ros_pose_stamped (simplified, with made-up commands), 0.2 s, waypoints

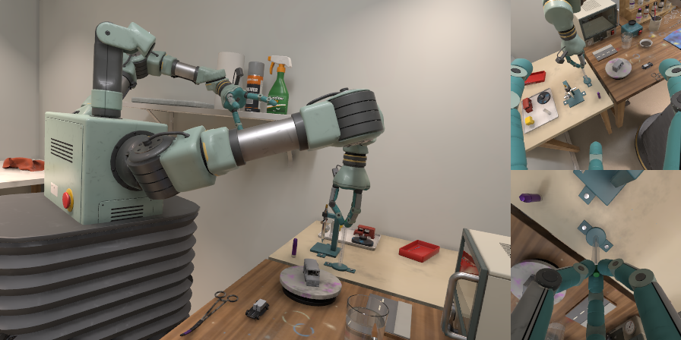R 518 -371 136, 0 0 -100, 48 -88 0, 4, tips 0 -10 148, 9 6 148, -8 5 148. L 452 -42 393, -5 -87 -49, -95 -11 29, 142, tips 0 82 147, 71 -41 147, -71 -41 147. Base. Camera -286 -778 370, 72 68 -14, 69 -71 9
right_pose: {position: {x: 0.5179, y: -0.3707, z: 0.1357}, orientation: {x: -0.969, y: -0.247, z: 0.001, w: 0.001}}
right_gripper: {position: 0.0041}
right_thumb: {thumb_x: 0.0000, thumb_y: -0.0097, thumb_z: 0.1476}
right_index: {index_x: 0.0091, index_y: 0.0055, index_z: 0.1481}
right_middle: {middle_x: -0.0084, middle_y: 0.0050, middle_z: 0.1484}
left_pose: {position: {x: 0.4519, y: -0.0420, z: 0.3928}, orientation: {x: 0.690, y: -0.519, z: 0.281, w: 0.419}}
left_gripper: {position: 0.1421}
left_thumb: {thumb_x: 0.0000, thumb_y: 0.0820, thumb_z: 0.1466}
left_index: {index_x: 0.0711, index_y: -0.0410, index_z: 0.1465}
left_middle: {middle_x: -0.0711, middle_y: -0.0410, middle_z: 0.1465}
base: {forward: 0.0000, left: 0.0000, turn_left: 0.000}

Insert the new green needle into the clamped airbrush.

right_pose: {position: {x: 0.5179, y: -0.3709, z: 0.1356}, orientation: {x: -0.969, y: -0.248, z: 0.001, w: 0.000}}
right_gripper: {position: 0.0000}
right_thumb: {thumb_x: 0.0000, thumb_y: 0.0028, thumb_z: 0.1400}
right_index: {index_x: -0.0069, index_y: -0.0039, index_z: 0.1365}
right_middle: {middle_x: 0.0080, middle_y: -0.0050, middle_z: 0.1362}
left_pose: {position: {x: 0.4522, y: -0.0419, z: 0.3927}, orientation: {x: 0.690, y: -0.519, z: 0.282, w: 0.419}}
base: {forward: 0.0004, left: -0.0006, turn_left: 0.000}
